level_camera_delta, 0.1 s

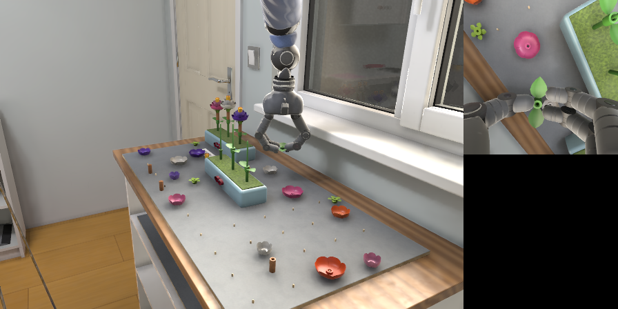R 142 357 995, 1 100 1, -99 0 13, 13, tips 0 -21 159, 15 16 160, -15 13 160. Base. Camera 469, 0 35 94, 100 0 0

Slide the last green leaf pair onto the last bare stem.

R459467513499484500487t500504498i500497499m500496498 B500500500
